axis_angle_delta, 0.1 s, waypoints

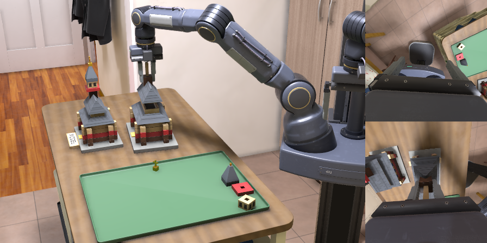R -43 -728 221, 0 0 -100, -45 89 0, 31. L 373 -58 319, 0 0 -100, 0 -100 0, 110. Base. Camera 1584 -169 838, -88 -23 -42, -25 97 -1

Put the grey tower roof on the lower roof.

right position: 0.0 0.0 -0.5; rotation: 0.59 -0.75 -0.30 0.1; gripper: 1.9
left position: 0.0 0.0 0.0; rotation: -0.78 -0.62 -0.07 0.1
base: 0.0 0.0 0.0
